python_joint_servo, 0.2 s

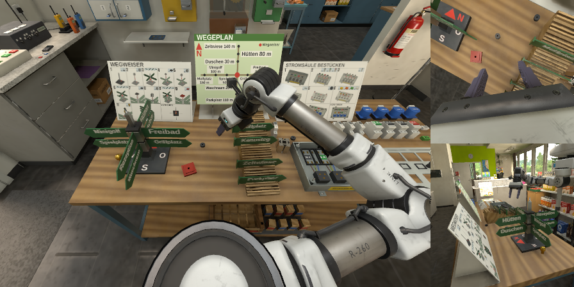R joints 79 87 -72 127 -86 81 10, 669 -51 1052, 34 27 -90, 63 -78 0, 64. Torso joints 676. Base. Camera 247 -1 1463, 65 -1 -76, -2 -100 0
arm.servo_j([1.382, 1.525, -1.258, 2.219, -1.493, 1.408, 0.167])
arm.gripper.move(0.064)
torso.move(0.676)
base.move(0.000, 0.000, 0.000)

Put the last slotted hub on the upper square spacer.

arm.servo_j([1.436, 1.495, -1.289, 2.080, -1.442, 1.467, -0.172])
